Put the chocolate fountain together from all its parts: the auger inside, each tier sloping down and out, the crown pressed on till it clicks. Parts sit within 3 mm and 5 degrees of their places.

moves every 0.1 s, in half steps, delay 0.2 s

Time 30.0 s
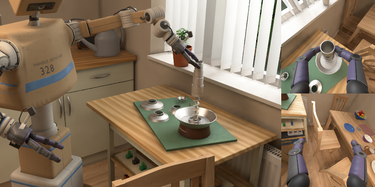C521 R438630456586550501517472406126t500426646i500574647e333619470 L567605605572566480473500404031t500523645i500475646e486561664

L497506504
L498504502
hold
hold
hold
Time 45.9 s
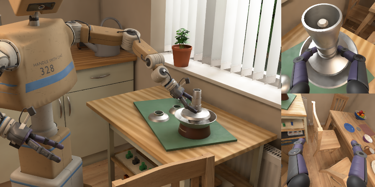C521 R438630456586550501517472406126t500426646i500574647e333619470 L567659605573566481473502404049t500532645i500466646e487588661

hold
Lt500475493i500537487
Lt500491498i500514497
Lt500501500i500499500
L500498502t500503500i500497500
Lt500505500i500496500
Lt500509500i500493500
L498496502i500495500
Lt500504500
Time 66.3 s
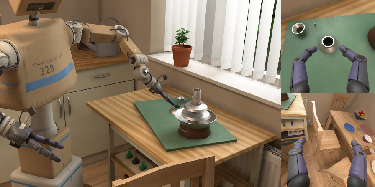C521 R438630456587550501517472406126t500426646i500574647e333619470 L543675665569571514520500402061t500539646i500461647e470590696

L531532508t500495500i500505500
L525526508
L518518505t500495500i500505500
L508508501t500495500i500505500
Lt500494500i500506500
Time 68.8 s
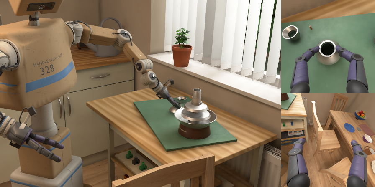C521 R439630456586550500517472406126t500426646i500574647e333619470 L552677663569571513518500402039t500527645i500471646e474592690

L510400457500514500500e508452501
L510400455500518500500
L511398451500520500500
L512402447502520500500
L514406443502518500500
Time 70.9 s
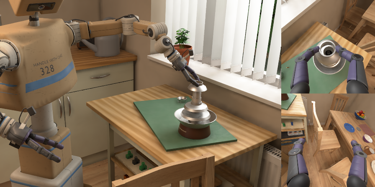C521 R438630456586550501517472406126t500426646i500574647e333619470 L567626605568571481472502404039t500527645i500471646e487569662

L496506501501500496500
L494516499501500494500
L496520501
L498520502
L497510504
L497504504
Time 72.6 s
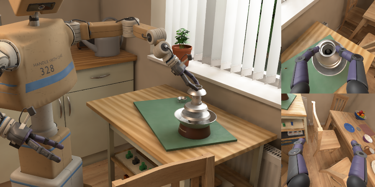C521 R438630456586550501517472406126t500426646i500574647e333619470 L566631605570569481472503404039t500527645i500471646e487572663

L500498502498500500500
L500500502498500502500
L499502504
L498504502
L498508502
L498508502
L497506504
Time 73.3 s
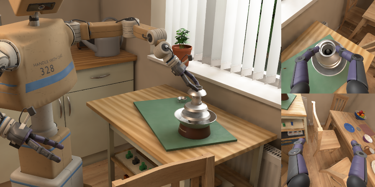C521 R438630456586550501517472406126t500426646i500574647e333619470 L566632605569569481472502404039t500527645i500471646e487573663

L497508504
L498508502
L498508502
L498508502
L497508504
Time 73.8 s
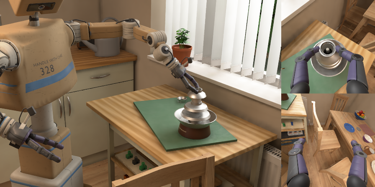C521 R438630456586550501517472406126t500426646i500574647e333619470 L566635605569569481472502404039t500527645i500471646e487575663

L498506502
L498506502
L498508502
L497508504
L497508504
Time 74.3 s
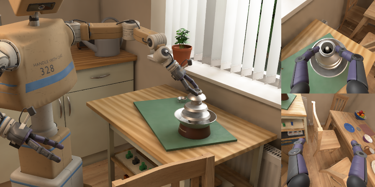C521 R438630456586550501517472406126t500426646i500574647e333619470 L566638605569569481472502404039t500527645i500471646e487576663

L498508502
L498508502
L498506502
L498504502
hold
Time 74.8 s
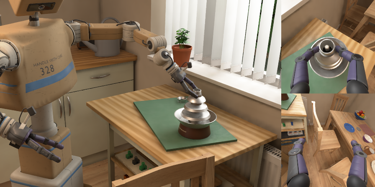C521 R438630456586550501517472406126t500426646i500574647e333619470 L566641605569569481472502404039t500527645i500471646e487578663

hold
Lt500476492i500538484
Lt500492498i500514497
L498496502t500501500i500499500
Lt500503500i500497500
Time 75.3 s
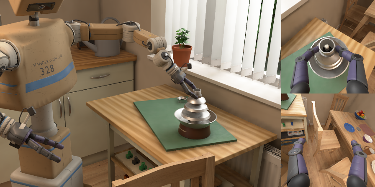C521 R438630456586550501517472406126t500426646i500574647e333619470 L566641605569569481472502404039t500527646i500471647e487578663

Lt500504500i500496500
Lt500509500i500493500
hold
Lt500505500i500497500
Lt500501500
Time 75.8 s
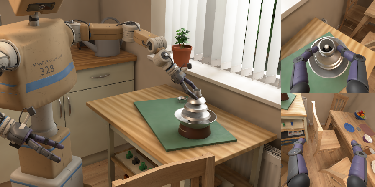C521 R438630456586550501517472406126t500426646i500574647e333619470 L566641604569569481472502404057t500536646i500463647e487578663

Li500501500
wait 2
L481496518500498500500t500502501i500498500
L463498533498496500500
L446502555498492500500t500502500
L435508572500488500500
L437514586500484500500
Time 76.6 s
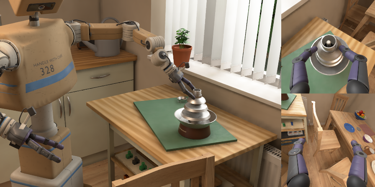C521 R438630456587550501517472406126t500426646i500574647e333619470 L561641609570569482474501404061t500539647i500461647e485578671

L448522594500482500500
L462528598500482500500e467506560
L472532599500480500500
L484536601500478500500
L492540602500478500500
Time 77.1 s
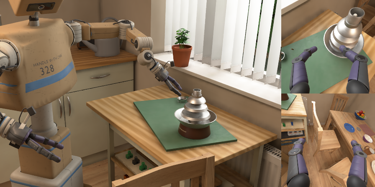C521 R438630456587550501517472406126t500426646i500574647e333619470 L548646632573568492488501401062t500540646i500461647e477579689

L500542601500478498500
L504544598500478498500
L508546598498478498500
L512546597498478498500
L515544593500480498500
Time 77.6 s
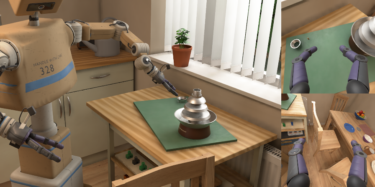C521 R438630456586550501517472406126t500426646i500574647e333619470 L547657657573568506507501400062t500540646i500461647e470583698

L517546593500480498500
L517546595500482498500
L515544591498486498500
L511540580498488498500
L507534568500490498500e505514491
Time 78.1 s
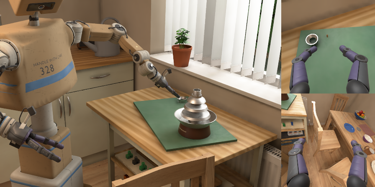C521 R439630456586550501517472406126t500426646i500574647e333619470 L552671685571567520527500404062t500540646i500461647e466589701

L503524547500494500500
L502512529
L498504514
hold
hold
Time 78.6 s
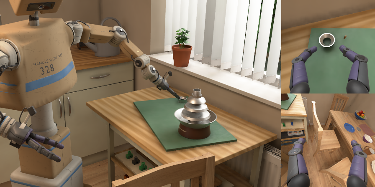C521 R439630456586550501517472406126t500426646i500574647e333619470 L553679699570567524533500406062t500540646i500461647e466592700

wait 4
L498498498
hold
hold
hold
L513510506
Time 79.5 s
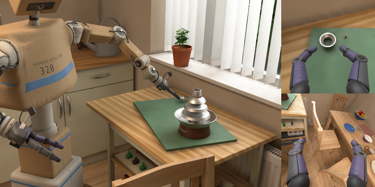C521 R439630456586550501517472406126t500426646i500574647e333619470 L553679699570567524533500406062t500540646i500461647e467592699

L529522512
L535528513
L533528513t500495500i500505500
L525522510
L517514506500498498500t500495500i500505500
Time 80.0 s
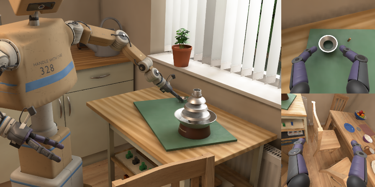C521 R439630456586550500517472406126t500426646i500574647e333619470 L561685702570567524533500406060t500539646i500462647e471598692

L508506503t500495500i500505500
Lt500495500i500505500
Lt500495500i500506500
Lt500495500i500506500
Lt500499500i500502500
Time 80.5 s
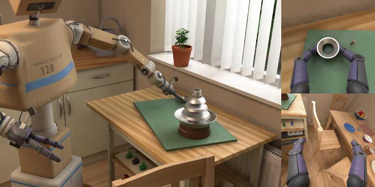C521 R438630456586550501517472406126t500426646i500574647e333619470 L563688703570567525534499406044t500531646i500469647e473602688

Lt500487496i500519494
Lt500475491i500536485
Lt500468486i500546476
Li500545477
Lt500469487i500546477
L498494498i500546476
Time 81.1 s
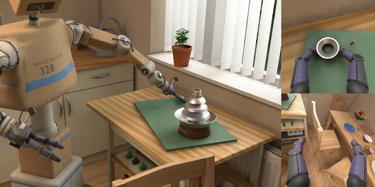C521 R439630456586550500517472406126t500426646i500574647e333619470 L563688703570567525534499406039t500527645i500471646e473602688

L498484486500502500500
L498470471500504500500
L498452455500506500500
L500436441500508500500
L502424432500512500500
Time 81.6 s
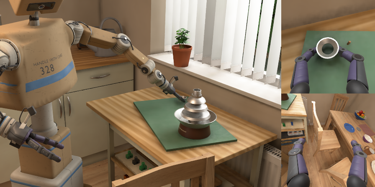C521 R439630456586550500517472406126t500426646i500574647e333619470 L563684699571567523532500405039t500527645i500471646e472597691

L500420427500514500500
L501418421500516502500
L501422423500518502500
L501420421500520500500
L501422421500520500500
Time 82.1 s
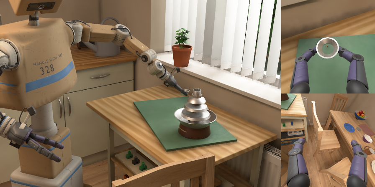C521 R438630456587550500517472406126t500426646i500574647e333619470 L564664679573567515520500402039t500527645i500471646e472585695

L502422417500520500500
L500426417500520502500
L500430415500520502500
L500432413500520500500
L501434411500518500500e526464461
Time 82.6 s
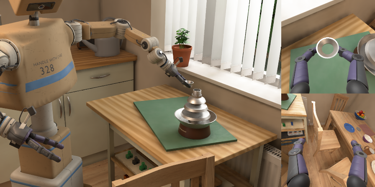C521 R439630456586550500517472406126t500426646i500574647e333619470 L565645657574567501502500400039t500527645i500471646e474578693

L501440407500518502500e527468453
L501446405500518502500e527476449
L500454401500518500500e528478443
L502468401500516500500
L500480399500514500500
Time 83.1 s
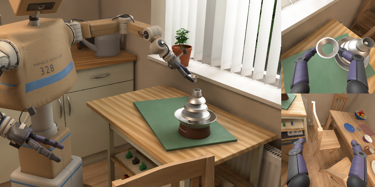C521 R439630456586550500517472406126t500426646i500574647e333619470 L566629632573567488484500401039t500527645i500471646e481570681

L501494411500510500500
L499506425500508500500
L497510447
L499508467498504498500
L500504488
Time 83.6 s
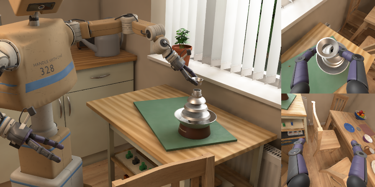C521 R439630456586550500517472406126t500426646i500574647e333619470 L566628608571568481474500403039t500527645i500471646e486569665

L498500500
L497498504500500500500
hold
hold
hold
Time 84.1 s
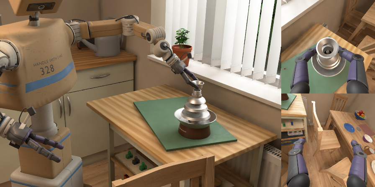C521 R438630456586550501517472406126t500426646i500574647e333619470 L566629605571567480473500404039t500527645i500471646e487570664

hold
hold
L497498506
hold
hold
hold
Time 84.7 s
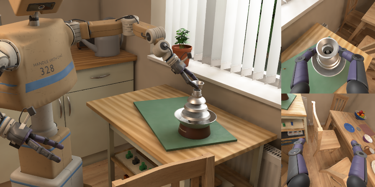C521 R438630456586550501517472406126t500426646i500574647e333619470 L566629605571567480473500404039t500527645i500471646e487570665

L498500502501500496500
L498502500501500494500
L498506502
L498510502500500498500
L498506502500500498500
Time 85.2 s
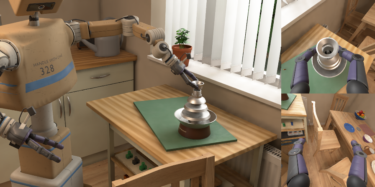C521 R438630456586550501517472406126t500426646i500574647e333619470 L566630605573566480473501404039t500527645i500471646e487571665

hold
hold
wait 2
L499498504500500498500
L499502504
L497504504500500498500
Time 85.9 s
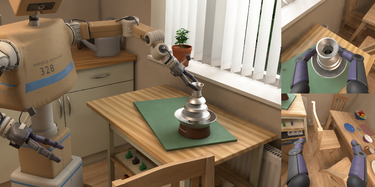C521 R438630456586550501517472406126t500426646i500574647e333619470 L566631605574565481473502404039t500527645i500471646e487572665

L497506504500500498500
L498508502
L498508502
L498508502
L498508502
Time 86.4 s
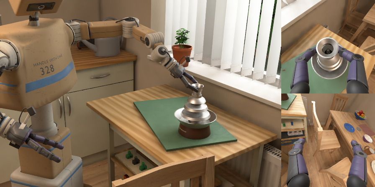C521 R438630456586550501517472406126t500426646i500574647e333619470 L566633605574564481473503404039t500527645i500471646e487573665

L498506502
L499504504
L499504504
L497506504
L497508504
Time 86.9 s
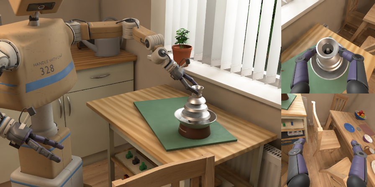C521 R438630456587550501517472406126t500426646i500574647e333619470 L567635605575564481473503404039t500527645i500471646e487574665

L497512504
L497514504
L497514504
L497516504
L499498504500500500500
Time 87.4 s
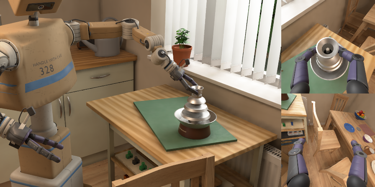C521 R438630456587550501517472406126t500426646i500574647e333619470 L566635605575563481473502404039t500527645i500471646e487575665

hold
hold
hold
hold
hold
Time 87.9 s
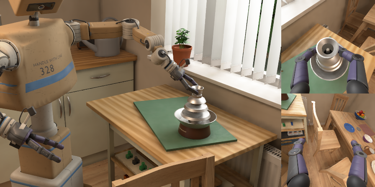C521 R438630456586550501517472406126t500426646i500574647e333619470 L567635605575563481473502404039t500527645i500471646e487575665

L498500502502500502500t500480493i500533487
Lt500495499i500508498
Lt500502500i500499500
Lt500503500i500497500
Lt500506500i500494500
Lt500511501i500490500
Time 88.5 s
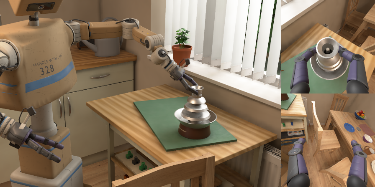C521 R438630456586550501517472406126t500426646i500574647e333619470 L566635605575564481473503404043t500529645i500469646e487574665

Lt500509501i500492500
Li500496500
Lt500501500
hold
hold
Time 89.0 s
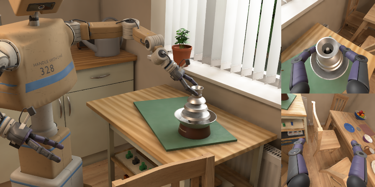C521 R438630456586550501517472406126t500426646i500574647e333619470 L566636605574564481473503404063t500540646i500460646e487575665

L497496504
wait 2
L495492503
L483482506
L466472511
L447464517
L435462519
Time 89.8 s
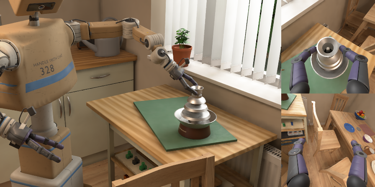C521 R439630456586550501517472406126t500426646i500574647e333619470 L564633605575564481473503404063t500540646i500460646e486573668

L430462520
L430464520
L437468519
L447472517
L462480511
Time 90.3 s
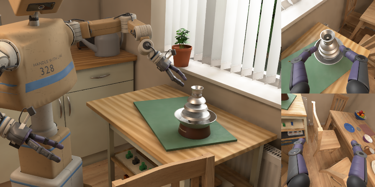C521 R438630456587550501517472406126t500426646i500574647e333619470 L547624610575563481473503404063t500540646i500460646e483567676

L477486509
L489494505
L495496503
hold
hold
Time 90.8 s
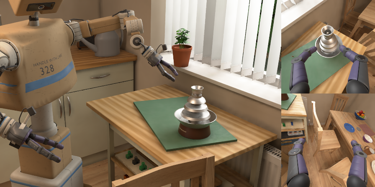C521 R438630456586550501517472406126t500426646i500574647e333619470 L540621612575564481473503404063t500540646i500460646e482565677

hold
hold
hold
hold
hold
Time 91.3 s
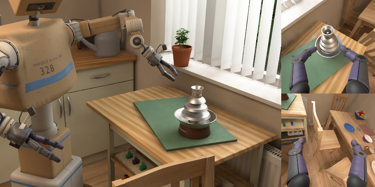C521 R438630456586550501517472406126t500426646i500574647e333619470 L540620612574564481473503404063t500540646i500460646e482565677

hold
hold
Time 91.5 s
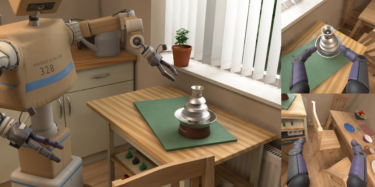C521 R438630456586550501517472406126t500426646i500574647e333619470 L540620612574564481473503404063t500540646i500460646e482565677

hold
L498498502
done
